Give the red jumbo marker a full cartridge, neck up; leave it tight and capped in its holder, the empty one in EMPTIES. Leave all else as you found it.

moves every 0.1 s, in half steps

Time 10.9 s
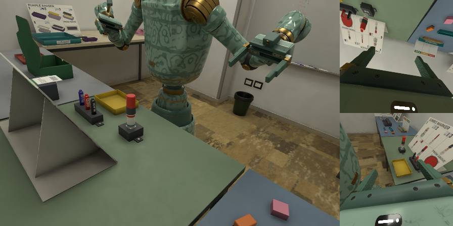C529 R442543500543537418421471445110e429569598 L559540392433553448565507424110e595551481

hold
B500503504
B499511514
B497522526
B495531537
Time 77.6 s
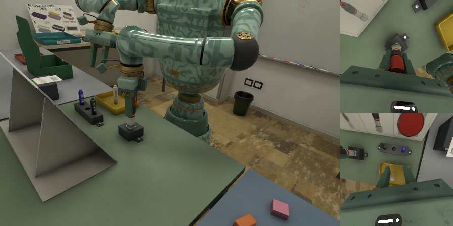C529 R439564441487594470407500538034e406510518 L477585397500600500521500598030e549526388

L502500502500614498500
L502500502500614498500
L502500502500614498500
L502500502500614500500
L502500502500614500500
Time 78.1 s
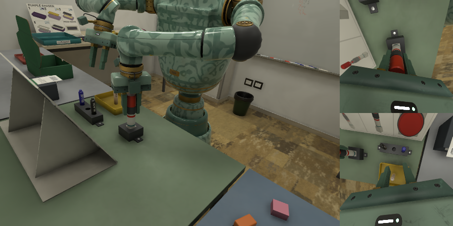C529 R439564441487594469407500538034e406510518 L477585397500600500595500531030e548519387

L502500502500616500500
L502500502500616498500
L502500502500614498500
L502500502500614500500
L502500502500614500500
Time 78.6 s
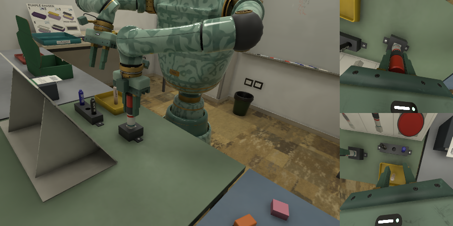C529 R439564441487594469407500538034e406510518 L477585397500600500575500434030e547513386

L502500502500616500500
L502500502500614498500
L502500502500614498500
L502500502502614500500
L504500501502616500500
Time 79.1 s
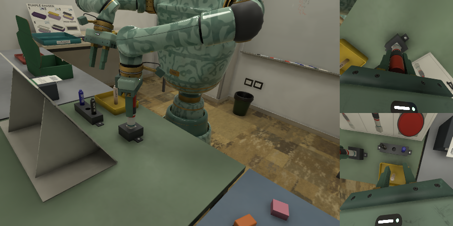C529 R439564441487594469407500538034e406510518 L477585397500600500480500402030e546508386

L504500501500614500500
L502500502500614498500
L502502502500614498500
L502502502500614498500
L504502501500614500500
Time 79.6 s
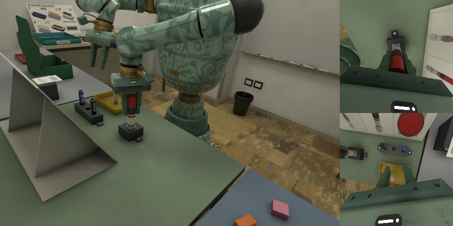C529 R439563441487594469407500538034e406510518 L477585397500600500409500458030e544503387

L504502501500616500500
L502502502500616498500
L502502502500614498500
L502502502502614498500
L502502502502614498500
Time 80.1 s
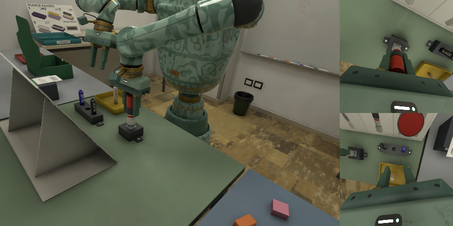C529 R439564441487594469407500538034e406510518 L477585397500600500425500566030e543500387

L502502502500586498500
L502500502500542500500
hold
hold
L502500502500500498510
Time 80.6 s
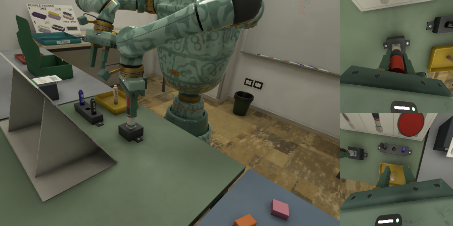C529 R439564441487594470407500538034e406510518 L477585397500600500456500590030e542499388

L502500502500500498509
hold
hold
hold
L500500502500470500500
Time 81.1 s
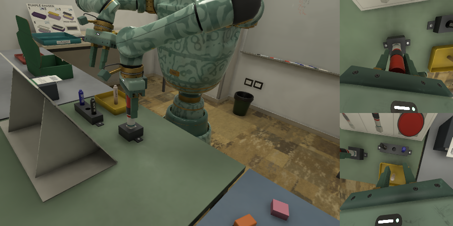C529 R439563441487594469407500538034e406510518 L478585397501600500456500590039e542499388

L500500502500426500500
L500498500500396500500
L500498500500388500500
L502498500500388500500
L502500500500386500500
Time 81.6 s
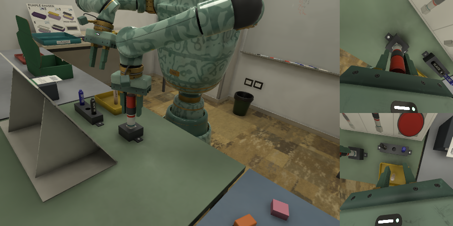C529 R439563441487594469407500538034e406510518 L478585397501600500401501515039e543501387

L500500502500386500500
L500498502498386500500
L500498502498386500500
L500500500500386500500
L500500500500388500500
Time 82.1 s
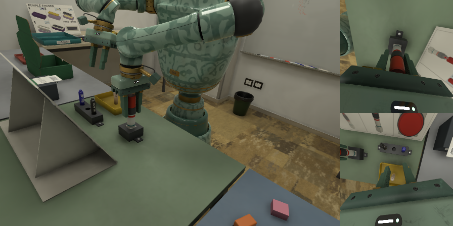C529 R439563441487594469407500538034e406510518 L478585397501600500437501422039e545505387

L500498500500388500500
L500498500500416500500
L500500502500458500500
hold
L500498502500500500461
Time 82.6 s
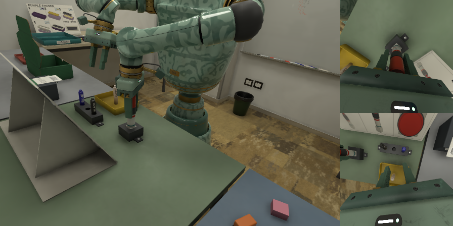C529 R439563441487594469407500538034e406510518 L478585397501600500481500402039e545508386

hold
hold
hold
hold
L500498500500530500500
L502500500500574500500
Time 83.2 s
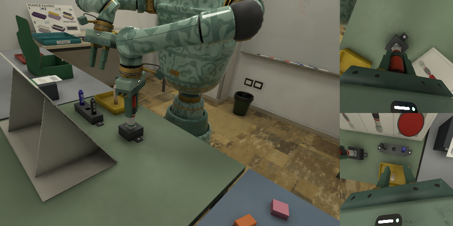C529 R439564441487594470407500538034e406510518 L477585397501600500466501406030e545507386

L502500502500604500500
L502500502500612500500
L500500502500598500500
L500500502502570500500
L502500502502552500500
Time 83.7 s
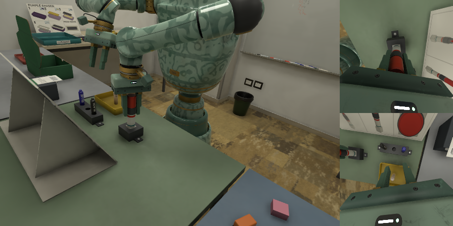C529 R439564441487594470407500538034e406510518 L477585397501600499410500457030e544504387

L503500504502546500500
L503500504502544500500
L503500504502544500500
L503500504502546500500
L503500504502546500500
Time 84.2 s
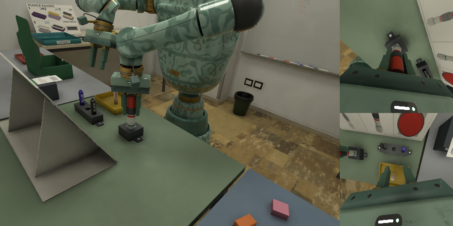C529 R439564441487594470407500538034e406510518 L477585397500600499400500501030e544502387

L503500504502546500500
L503500504502546498500
L503500504502540498500
L503500504500528498500
L504500501500518500500
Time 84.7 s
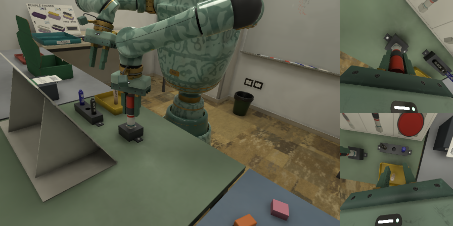C529 R439564441487594469407500538034e406510518 L477585397500600500405500531030e543501387

L502498500500496500500
hold
L502498502500496500500
hold
hold
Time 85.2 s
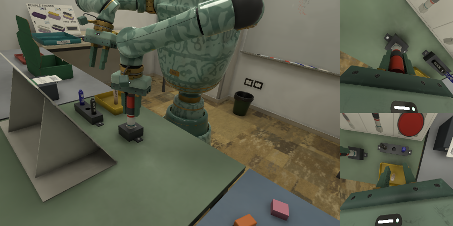C529 R439563441487594469407500538034e406510518 L477585397499600500404499529030e543501387

L500500500500500498526
hold
hold
hold
L500492502
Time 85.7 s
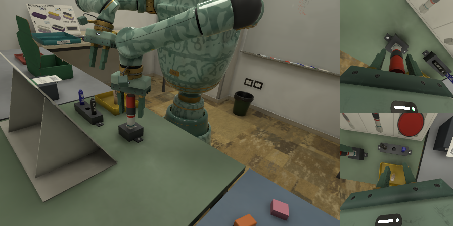C529 R439563441487594469407500538034e406510518 L477585397500600500404500529056e543501387

L500476502
L502456500
L502434500
L502420502498500502500
L508418507495500507500
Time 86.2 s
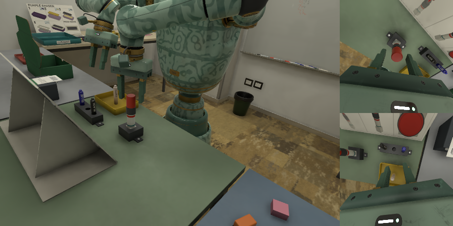C529 R439564441487594469407500538034e406510518 L477570397499600499404499529056e545494387

L515424511492500512500
L521442514487500517500
L526460517484500522500
L526472519484500524500
L524478517486500523500
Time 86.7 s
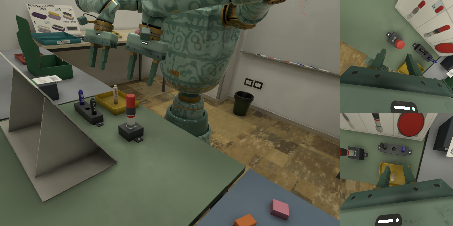C529 R439563441487594469407500538034e406510518 L483558401480597487406485530056e558486386

L519484514490500519500
L514490509492500512500
L507494505
hold
hold
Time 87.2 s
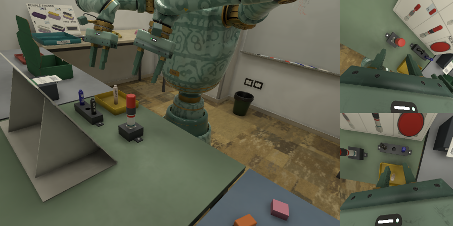C529 R439564441487594469407500538034e406510518 L485556403473595482407480531056e564485385

hold
hold
hold
hold
hold
